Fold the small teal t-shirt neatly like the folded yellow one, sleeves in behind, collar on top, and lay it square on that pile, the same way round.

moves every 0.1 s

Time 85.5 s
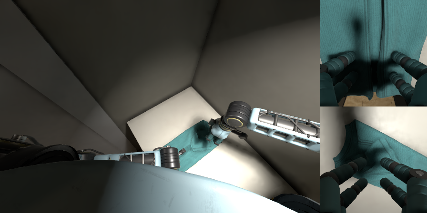C560 R560649295500600500451500413020t519482631i519518631m481518631r481482631e618569252 L506676265500600500555500417052t518535631i519466631m481467631r481533631e430618258

L504487510500510500500t500503501i500495501m500494501r500506501
L504487511500511500500t500510503i500484504m500483504r500517504
L504488511500511500500t500516505
L504488511500511500500t500503501i500491502m500491502r500509502
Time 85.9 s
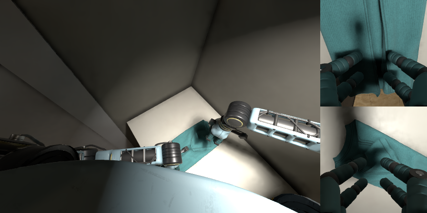C560 R560649295500600500451500413020t519482631i519518631m481518631r481482631e617569252 L508671268500600500545500411040t518530631i519473630m481473630r481527630e431618262

L504488511500510500500i500498501r500502501
L504487511500510500500t500496500i500503500m500503500r500497500
L504487511500510500500t500494499i500510499m500510499r500490499e506497516
Re500497502 L505487511500511500500t500496500i500504500m500504500r500496500
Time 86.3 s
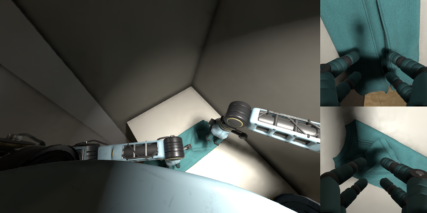C560 R560649295500600500451500413020t519482631i519518631m481518631r481482631e618569252 L509667272500600500534500406037t518527631i519473631m481473630r481527631e433617266

L505488511500511500500t500499500i500501500m500501500r500499500
L504488511500511500500t500492499i500511498m500510498r500490498
L504488511500511500500t500496501i500503501m500503501r500497501
L504488510500510500500t500493498i500511497m500511497r500489497
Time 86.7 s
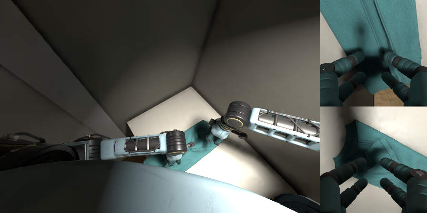C560 R560649295500600500451500413020t519482631i519518631m481518631r481482631e618568252 L511663276500600500523500403026t518522630i519479630m481479630r481521630e435616271

L502491507500507500500t500484494i500524490m500523490r500476490
Lt500501501i500497501m500498501r500502501
Lt500505502m500492503r500508503
Li500485505
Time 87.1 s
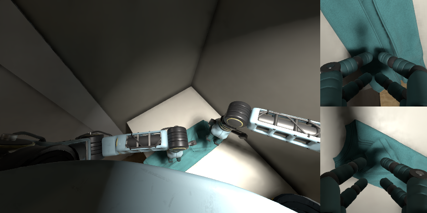C560 R560649295500600500451500413020t519482631i519518631m481518631r481482631e617568252 L512661278500600500515500401014t518517630i519487629m481487629r481513629e436615273

hold
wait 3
L499500500
hold
hold
